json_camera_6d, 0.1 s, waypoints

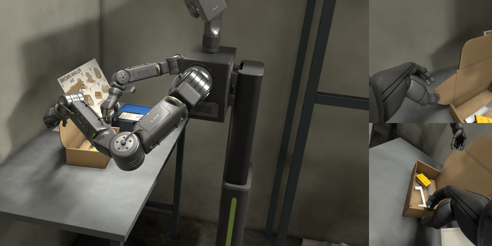R -333 -11 1833, 2 94 34, -51 30 -80, 27, tips 13 19 105, 20 58 105, 5 59 105, -8 34 56, -18 33 50. L -474 2 1506, -2 54 84, 98 17 -9, 27, tips 13 -19 105, 20 -59 105, 5 -59 105, -8 -34 56, -18 -33 50. Base. Camera 1699, 7 -92 -39
{"right": {"position": [-0.333, -0.011, 1.833], "rotation": [0.857, 0.163, -0.488, -0.515, 0.302, -0.803], "gripper": 0.027, "thumb": [0.013, 0.019, 0.105], "index": [0.020, 0.058, 0.105], "middle": [0.005, 0.059, 0.105], "ring": [-0.008, 0.034, 0.056], "little": [-0.018, 0.033, 0.050]}, "left": {"position": [-0.474, 0.002, 1.506], "rotation": [0.186, -0.824, 0.536, 0.982, 0.165, -0.087], "gripper": 0.027, "thumb": [0.013, -0.019, 0.105], "index": [0.020, -0.059, 0.105], "middle": [0.005, -0.059, 0.105], "ring": [-0.008, -0.034, 0.056], "little": [-0.018, -0.033, 0.050]}, "base": [0.000, 0.000, 0.000]}

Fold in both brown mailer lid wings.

{"right": {"position": [-0.334, 0.002, 1.839], "rotation": [0.868, 0.157, -0.472, -0.497, 0.308, -0.811], "gripper": 0.027, "thumb": [0.013, 0.020, 0.104], "index": [0.020, 0.058, 0.105], "middle": [0.005, 0.059, 0.105], "ring": [-0.008, 0.034, 0.056], "little": [-0.018, 0.033, 0.051]}, "left": {"position": [-0.474, 0.012, 1.523], "rotation": [0.166, -0.827, 0.538, 0.986, 0.156, -0.064], "gripper": 0.023, "thumb": [0.013, -0.022, 0.105], "index": [0.020, -0.056, 0.105], "middle": [0.005, -0.056, 0.105], "ring": [-0.009, -0.034, 0.056], "little": [-0.017, -0.033, 0.050]}, "base": [0.000, -0.001, 0.000]}
